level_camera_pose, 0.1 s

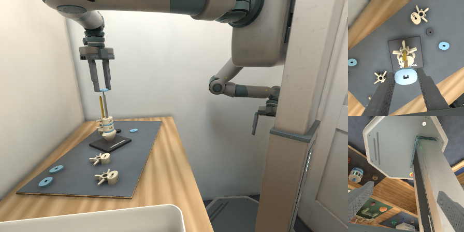R 518 425 915, -30 85 -44, 70 -12 -70, 128. L -311 115 755, 0 100 0, 53 0 85, 46. Base. Camera 1192, -1 31 95, 100 2 0
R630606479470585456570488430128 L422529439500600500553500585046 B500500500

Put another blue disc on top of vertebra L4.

L422530439500600500553500585036
